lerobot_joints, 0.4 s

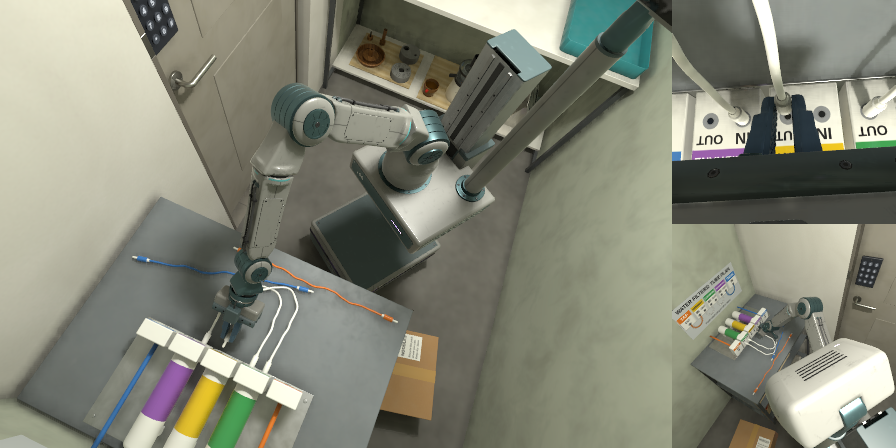R joints 16 54 33 99 3 -7 -42, 717 156 47, 59 39 -71, -56 83 -2, 13. Torso joints 524. Base. Camera 598 305 1004, -27 -26 -93, -85 52 10
{"j1.pos": 16.0, "j2.pos": 53.7, "j3.pos": 32.8, "j4.pos": 99.1, "j5.pos": 3.1, "j6.pos": -6.6, "j7.pos": -41.9, "grip.pos": 12, "t1.pos": 523.7, "forward.pos": 0.0, "left.pos": 0.0, "turn_left.pos": 0.0}

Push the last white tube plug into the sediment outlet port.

{"j1.pos": 14.8, "j2.pos": 54.3, "j3.pos": 32.5, "j4.pos": 97.1, "j5.pos": 3.4, "j6.pos": -5.7, "j7.pos": -41.5, "grip.pos": 0, "t1.pos": 523.7, "forward.pos": 0.0, "left.pos": 0.0, "turn_left.pos": 0.0}
